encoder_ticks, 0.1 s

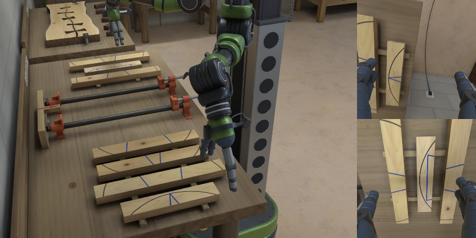R joints 39 -12 109 -31 -73 -126, 323 -483 167, 0 0 -100, 0 100 0, 126, tips 0 -75 146, 12 74 147, -12 74 147. L joints 51 -2 100 -26 -67 -138, 316 578 168, 0 0 -100, 0 100 0, 126, tips 0 75 145, 12 -74 147, -12 -74 147. Torso joints 816. Base. Camera 691 1283 799, -30 -80 -52, -93 37 -2
2488,1917,3292,1690,1218,614,126,0,-75,146,12,74,147,-12,74,147,2628,2026,3185,1752,1285,482,126,0,75,145,12,-74,147,-12,-74,147,816,0,0,2048

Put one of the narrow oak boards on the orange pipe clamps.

2490,1913,3297,1690,1219,614,126,0,-75,146,12,74,147,-12,74,147,2632,2024,3187,1756,1287,478,126,0,75,145,12,-74,147,-12,-74,147,816,34,-25,2029
